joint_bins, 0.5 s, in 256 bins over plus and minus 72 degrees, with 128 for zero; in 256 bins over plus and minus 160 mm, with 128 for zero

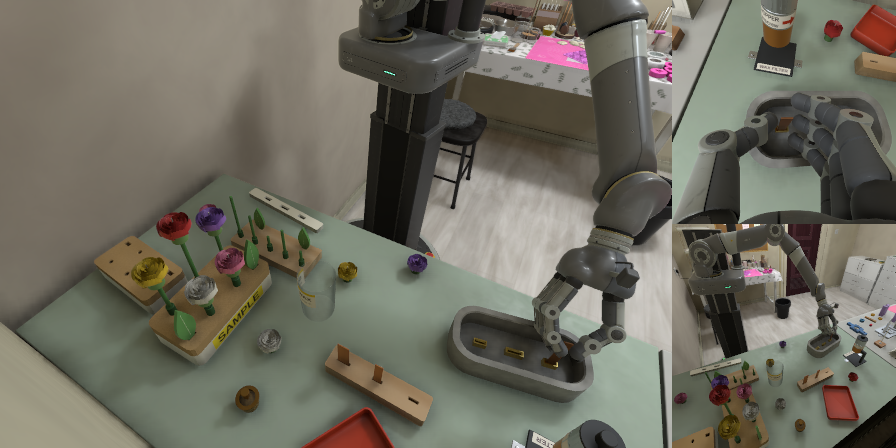R joints -89 71 -19 74 138 -35 28, 388 671 89, 67 17 -72, 31 -95 7, 18, tips 0 -20 176, 30 17 177, 0 21 178, -30 17 177. Torso joints 936. Camera 885 583 683, -52 -48 -70, -68 74 0

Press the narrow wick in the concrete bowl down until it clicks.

128 123 129 131 128 127 127 40 128 125 128 128 132 128 128 128 128 128 132 128 128
